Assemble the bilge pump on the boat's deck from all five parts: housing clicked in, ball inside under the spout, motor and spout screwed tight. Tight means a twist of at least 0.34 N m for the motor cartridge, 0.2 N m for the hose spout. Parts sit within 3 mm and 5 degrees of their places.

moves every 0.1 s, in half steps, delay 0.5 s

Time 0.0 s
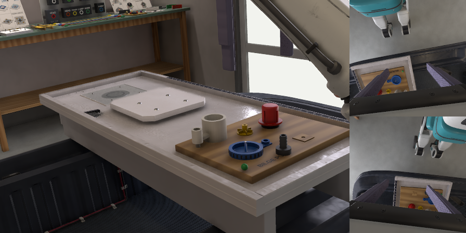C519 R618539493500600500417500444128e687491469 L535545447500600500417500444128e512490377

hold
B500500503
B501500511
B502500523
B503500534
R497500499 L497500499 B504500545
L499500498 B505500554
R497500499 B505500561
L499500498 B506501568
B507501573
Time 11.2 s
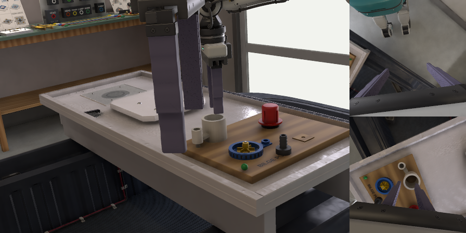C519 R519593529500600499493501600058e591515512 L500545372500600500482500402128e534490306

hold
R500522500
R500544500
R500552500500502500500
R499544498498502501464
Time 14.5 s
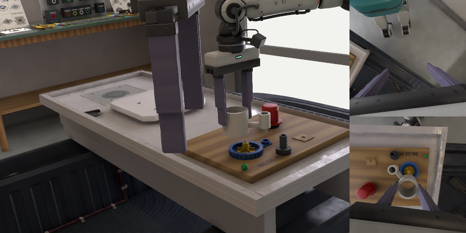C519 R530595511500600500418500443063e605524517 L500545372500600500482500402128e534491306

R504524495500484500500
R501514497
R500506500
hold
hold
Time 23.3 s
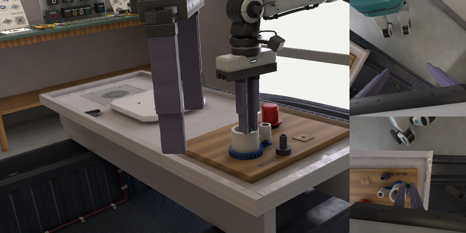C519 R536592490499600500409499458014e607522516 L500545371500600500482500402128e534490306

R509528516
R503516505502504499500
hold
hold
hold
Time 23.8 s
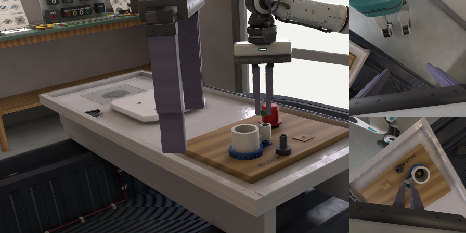C519 R548593512499600499401499516014e619549519 L500545372500600500482500402128e534490306

R500506500
R498512501
R498512501
R500510500
hold
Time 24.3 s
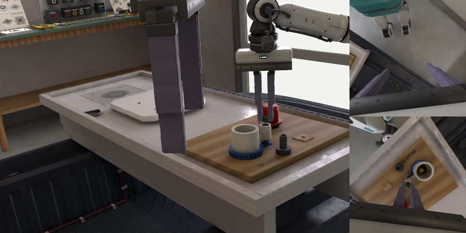C519 R549597514500600499402500521014e620553519 L500545372500600500482500402128e534490306

hold
R500500500
hold
R500500500502500499514
hold
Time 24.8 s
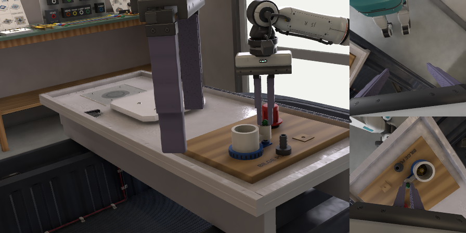C519 R549600514500600499402500521014e620554519 L500545372500600500482500402128e534490306

hold
hold
hold
hold
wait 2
R503482505
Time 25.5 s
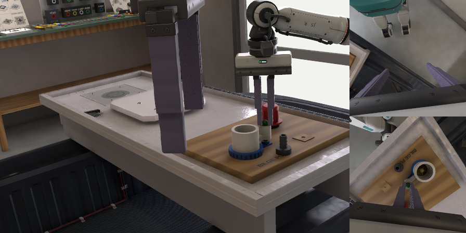C519 R549600514500600500402500521014e620554519 L500545371500600500482500402128e534490306

R505466516500498500500
R512468541500494500500
R520478570500490500540
R524488585500490500540e508512498
R526494589500490500540e509496499
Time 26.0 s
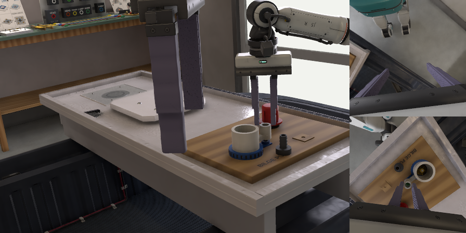C519 R549600514500600500402500521028e620554519 L500545372500600500482500402128e534490306

R526496589502488499529
R523498584502488499500
R516508560
R508518534503496501500
R504516514
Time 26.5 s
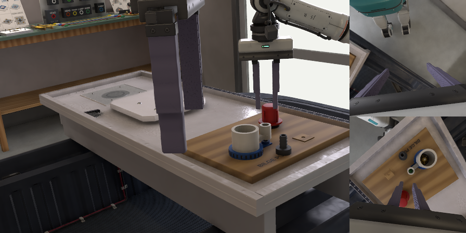C519 R553593530500600499401500514053e622555518 L500546372500600500482500402128e534491306

R503506505502500499500
hold
hold
R498524501500504500500
R498546501500508500500
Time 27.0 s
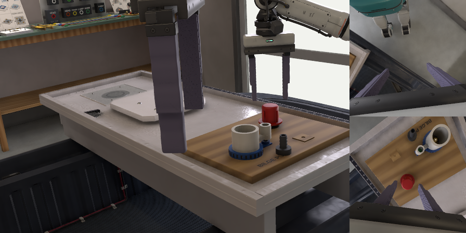C519 R558594545499600499400500507071e622555518 L500545372500600500482500402128e534490306

R500554500500508500500
R499548498
R499528498
hold
hold
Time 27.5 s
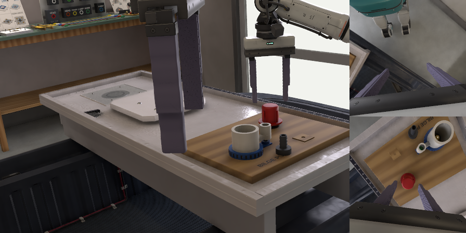C519 R558597546500600500400500508071e622556518 L500545371500600500482500402128e534490306

R500500500500500500460
hold
R500502500
hold
hold
hold
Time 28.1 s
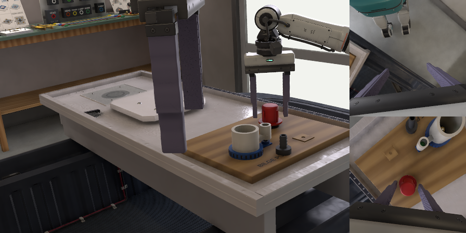C519 R558606546500600500401500512071e624561517 L500545372500600500482500402128e534490306

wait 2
R500478500
R499456498500498500500
R493432488500486500500
R486424471500468500500
R471440445500442500500
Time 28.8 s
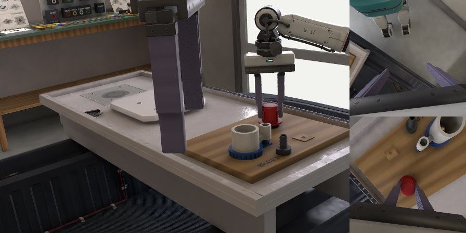C519 R558607546500600500401500512043e624561517 L500545372500600500482500402128e534490306

R459466425500420500500
R453482414500410500500
R451486411498408501500
R452488410498408501500
R453488411498408501500e470430496
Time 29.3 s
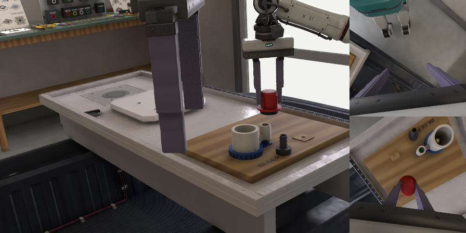C519 R556594543500600500400500500043e622555518 L500545372500600500482500402128e534490306

R455488415498410501500e464434493
R458490423498418501500e460442491
R468504445498442501500
R482516469498466501500
R493518488
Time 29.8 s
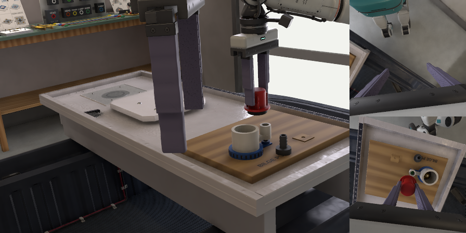C519 R543587518500600501438501421043e615534519 L500545372500600500482500402128e534490306

R498512497
R500506500500500500500
hold
hold
hold
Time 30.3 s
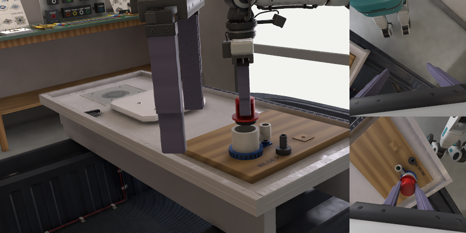C519 R535587504500600500488501401043e608526518 L500545371500600500482500402128e534490306

R497502499
R497506499
R500510500
R500510500
R500510500
R500510500
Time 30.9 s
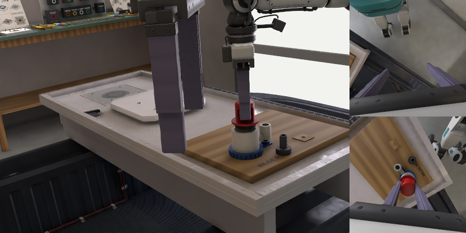C519 R535589503500600500489500401043e608526518 L500545372500600500482500402128e534490306

hold
R500504500
hold
hold
R500504500501546502500
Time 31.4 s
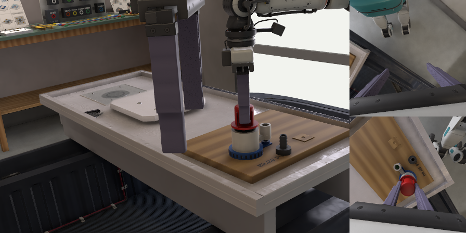C519 R534592503500600500489500401043e608526518 L500545372500600500482500402128e534490306

R500504500501592502500
R500504500500610500500
R500504500500612500500
R500504500501612502500e500502500
R500504500500612500500
R500504500500612500500
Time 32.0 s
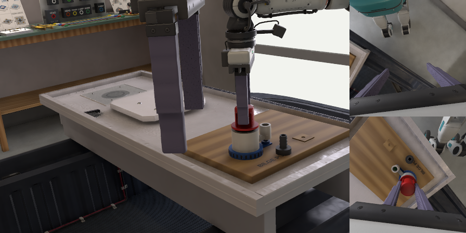C519 R534592503500600500467500406043e608526518 L500545371500600500482500402128e534490306

R500504500501610502500
R500504500500610500500
R500504500500612500500e500500500
R500504500500612500500
R500504500500612500500
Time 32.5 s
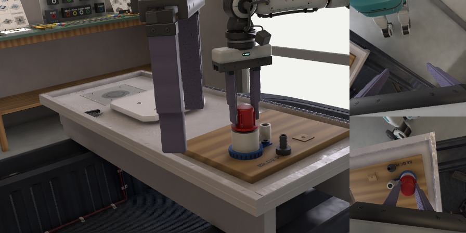C519 R534592503500600500402500481043e608525517 L500545371500600500482500402128e534490306

R500504500500612500500
R500504500500612500500
R500504500500612500500e498490497
R500504500500610500500
R500504500500610500500e501492497
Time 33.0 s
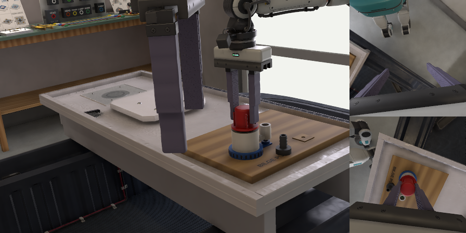C519 R534592503500600500434500575043e608524517 L500545371500600500482500402128e534490306

R500504500500612500500
R500504500500612500500
R500504500500612500500e498490497
R500504500500612500500
R500504500500606500500
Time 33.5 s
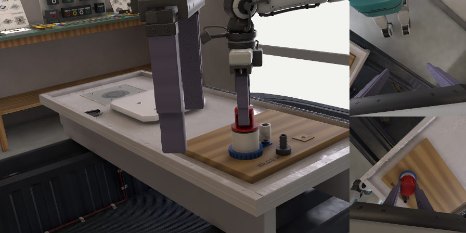C519 R534593503500600500531500595043e609520516 L500545371500600500482500402128e534490306

R500504500500586500500
R500504500500562500520
R500504500500534500500
hold
hold
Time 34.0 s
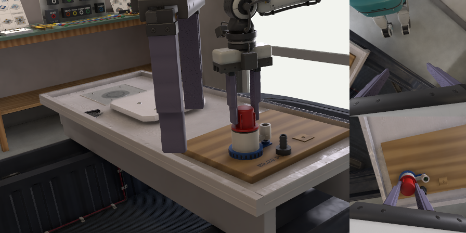C519 R534593503500600500598500521043e608517515 L500545371500600500482500402128e534490306

R500500500500500500500
R500500500
R500500500500492500500
R500500500500456500500
R500500500500416500500e502520508
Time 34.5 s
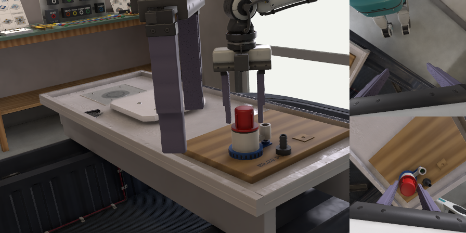C519 R534593503500600500598500483063e608514514 L500545372500600500482500402128e534490306

R500500500500398500500
R500498500500396500500
R500498500500396500500
R500500500500394500500
R498500501500394500500e499516505
R500500500500396500500
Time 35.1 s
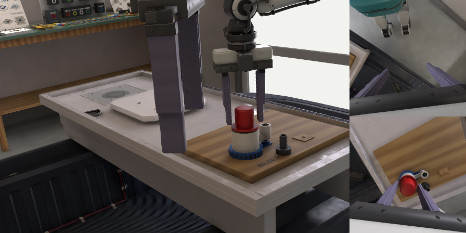C519 R534593503500600500599500515063e608516515 L500545371500600500482500402128e534490306

R500500500500396500500
R500500500500394500500
R500500500500394500500
R500500500500394500500
R500500500500394500500e499510503
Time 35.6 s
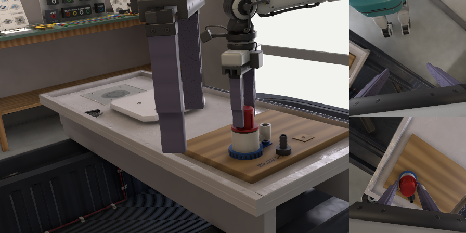C519 R534593503500600500532500595063e608521516 L500545372500600500482500402128e534490306

R500500500500396500500
R500500500500396500500
R500500500500394500500
R500500500499394498500e498512504
R500500500502396499500
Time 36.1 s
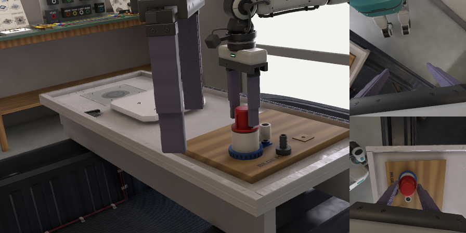C519 R534593503500600500446500584063e608522517 L500545372500600500482500402128e534490306

R500500500500396500500
R500500500500394500500
R500500500500394500500
R500500500500394500500
R500500500500396500500
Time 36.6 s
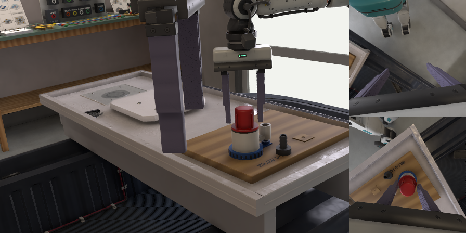C519 R534593503500600500400500500063e608525517 L500545371500600500482500402128e534490306

R500500500502402499500
R500500500502438499500
hold
hold
R500500500500500500468
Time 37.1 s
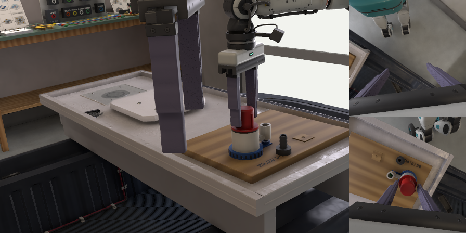C519 R534593503499600500446500416063e608526518 L500545372500600500482500402128e534490306

hold
hold
hold
hold
hold
